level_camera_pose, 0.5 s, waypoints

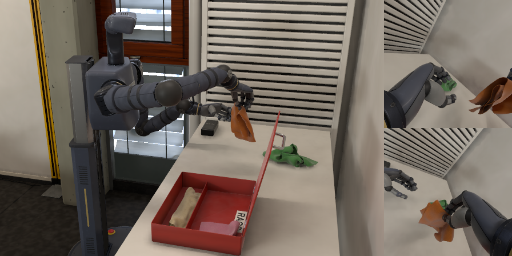R 212 638 1813, 13 98 12, 72 -18 68, 0, tips 16 41 124, 20 55 125, 4 56 125, -13 50 122, -28 52 109. L 170 743 1967, 66 28 -70, -75 13 -65, 40, tips 15 -19 124, 21 -74 125, 4 -75 125, -12 -75 122, -28 -77 109. Base. Camera 1747, 0 38 93, 100 0 0
R553660703513598512572482568000t500500500i500500500m500500500r500500500l500500500 L542686742566528430425513435040t500500500i500500500m500500500r500500500l500500500 B500500500

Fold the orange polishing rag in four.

Rt502521491i500488495m500493497r500499500 L545686733561523425421511439019t501481497i500509499m500507499r500505500l500505500
